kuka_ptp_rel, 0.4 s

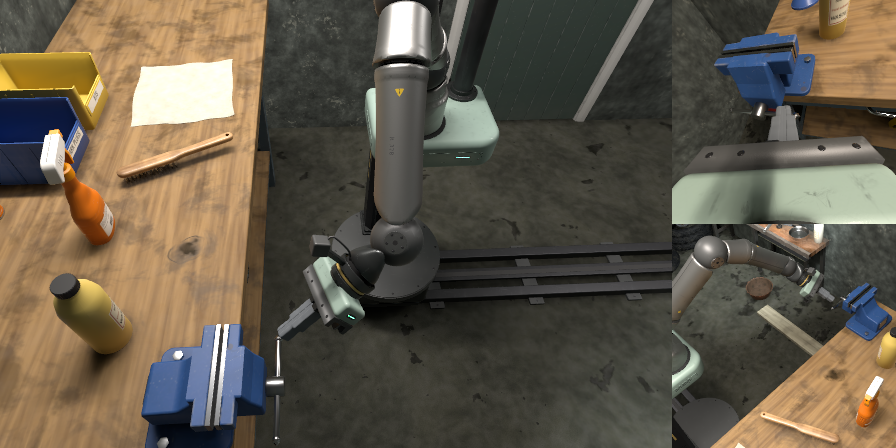R joints 28 39 18 96 -94 48 -46, 647 -316 992, 35 -75 -56, -94 -28 -21, 0. Torso joints 511. Camera 936 -266 1642, -60 5 -79, 6 100 1

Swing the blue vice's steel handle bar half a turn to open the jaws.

PTP_REL {A1 -0.93, A2 -6.02, A3 3.28, A4 5.64, A5 2.97, A6 3.54, A7 0.05}
GRIP(70.3)
